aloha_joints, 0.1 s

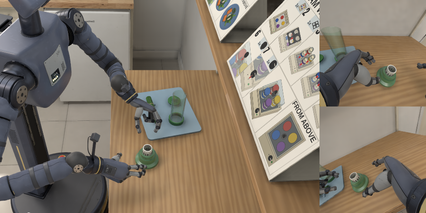R joints 0 57 -18 126 38 -35 85, 488 -186 104, 25 78 -58, 95 -30 0, 96, tips 15 -9 124, 23 101 126, 6 102 125, -10 40 66, -22 39 59. L joints 25 22 -50 124 1 -76 98, 497 -7 97, 28 -64 -71, -92 -38 -1, 50, tips 15 -14 125, 24 -79 125, 6 -80 125, -10 -41 66, -21 -39 60. Torso joints 726. Base. Camera 730 -928 1175, -14 70 -70, 96 27 7
[0.439, 0.389, -0.867, 2.162, 0.022, -1.324, 1.708, 0.53, 0.015, -0.014, 0.125, 0.024, -0.079, 0.125, 0.006, -0.080, 0.125, -0.010, -0.041, 0.066, -0.021, -0.039, 0.060, 0.001, 1.002, -0.322, 2.202, 0.658, -0.604, 1.479, 0.99, 0.015, -0.009, 0.124, 0.023, 0.101, 0.126, 0.006, 0.102, 0.125, -0.010, 0.040, 0.066, -0.022, 0.039, 0.059, 0.726, 0.000, 0.000, 0.000]

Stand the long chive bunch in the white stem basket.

[0.497, 0.373, -0.894, 2.183, 0.004, -1.520, 1.654, 0.52, 0.015, -0.014, 0.125, 0.024, -0.079, 0.125, 0.006, -0.080, 0.125, -0.010, -0.041, 0.067, -0.021, -0.039, 0.060, 0.002, 1.001, -0.322, 2.203, 0.656, -0.605, 1.479, 1.00, 0.015, -0.010, 0.123, 0.023, 0.103, 0.125, 0.006, 0.102, 0.125, -0.010, 0.040, 0.066, -0.021, 0.039, 0.059, 0.726, 0.000, 0.000, 0.000]
